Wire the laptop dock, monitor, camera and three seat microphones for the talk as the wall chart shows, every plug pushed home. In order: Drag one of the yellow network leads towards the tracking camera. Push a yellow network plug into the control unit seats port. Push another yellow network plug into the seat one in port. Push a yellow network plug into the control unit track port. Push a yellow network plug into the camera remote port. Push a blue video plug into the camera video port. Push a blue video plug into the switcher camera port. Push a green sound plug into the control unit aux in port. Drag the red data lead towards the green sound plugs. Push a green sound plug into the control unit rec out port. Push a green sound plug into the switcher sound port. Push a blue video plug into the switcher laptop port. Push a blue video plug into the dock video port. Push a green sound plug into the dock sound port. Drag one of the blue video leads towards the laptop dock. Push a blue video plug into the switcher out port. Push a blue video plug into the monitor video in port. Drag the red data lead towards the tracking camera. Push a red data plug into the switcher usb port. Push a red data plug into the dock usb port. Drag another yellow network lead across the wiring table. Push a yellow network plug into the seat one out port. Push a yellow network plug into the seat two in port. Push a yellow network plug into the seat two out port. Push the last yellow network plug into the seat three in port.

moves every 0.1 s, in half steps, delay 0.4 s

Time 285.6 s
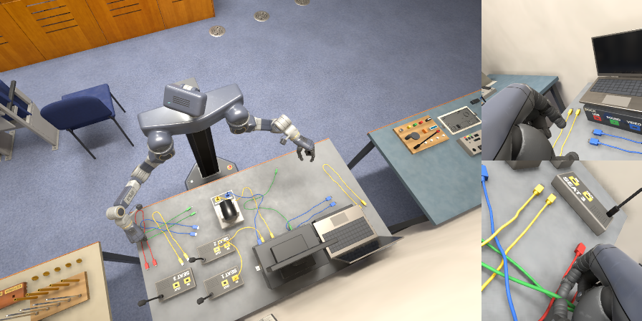C565 R365853301500600498562498421000t518535606i520549608m506545563r490543556l478542551e350838388 L587791389520588458411534529019t515477624i515429626m506456574r490460566l479461560e557820461

R532408518493500498500
R532410518493500498500
R532410518493500498500e473454469
R532410518493500498500e473448468
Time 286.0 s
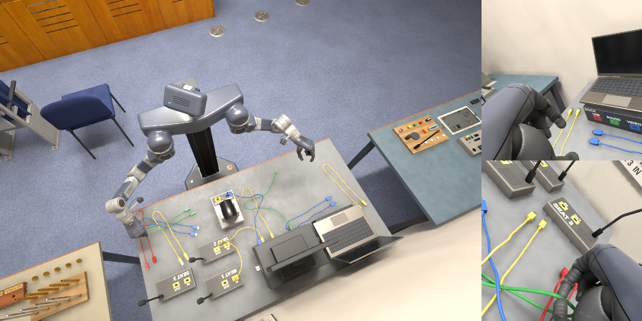C565 R372834304501600493561493421000t518535606i520549608m506545563r490543556l478542551e346833384 L587791389520588458411534529019t515477624i515429626m506456574r490460566l479461560e557820461

R532410518493500498500e476444464
R532410516492500497500e481442462
R532410518492500497500e483438461
R532410518493498498500e484430463
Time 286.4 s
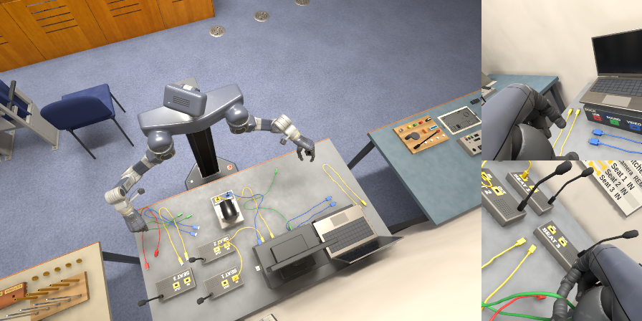C565 R378817307502599488561489422000t518535606i520549608m506545563r490543556l478542551e342826380 L587791389520588458411534529019t515477624i515429626m506456574r490460566l479461560e557820461

R532408518493498498500e473414480
R531408518493500498500e478410483
R531410518493500498500e491418476
R532410518492500497500e499420475
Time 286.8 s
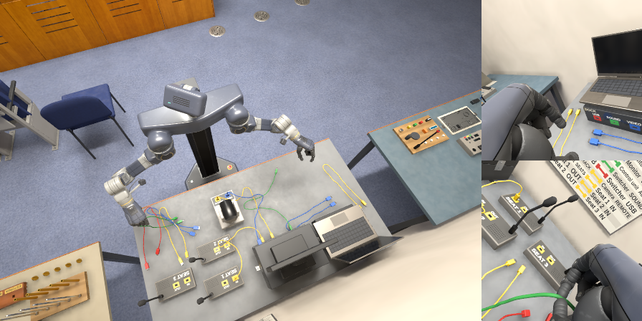C565 R385797310503598482561484422000t518535606i520549608m507545563r490543556l478542551e337813372 L587791389520588458411534529019t515477624i515429626m506456574r490460566l479461560e557820461

R532410518492500497500e493408494
R530414516493500498500t501509496e496408501
R523428515495500498500e503432497
R519446512495500498500
